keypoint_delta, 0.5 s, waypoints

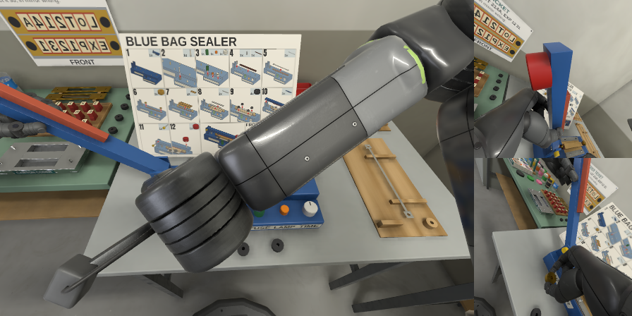R -106 348 148, 0 100 0, -61 0 79, 9, tips 15 31 124, 15 64 125, 7 45 63, -10 43 56, -22 42 51. L -291 204 247, 98 17 4, 4 0 -100, 16, tips 15 -25 124, 15 -66 126, 6 -45 62, -10 -43 55, -22 -41 51. Base. Head -4 40. Camera 447, 1 77 64, 100 -2 0

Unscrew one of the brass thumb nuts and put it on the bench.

R493576483494500505508500492t501512497i502489497m500499500r500500500l501499501 L501499501499501514500502484t503485496i502516496m500500500r500500500l501501501 B500500500 E502499
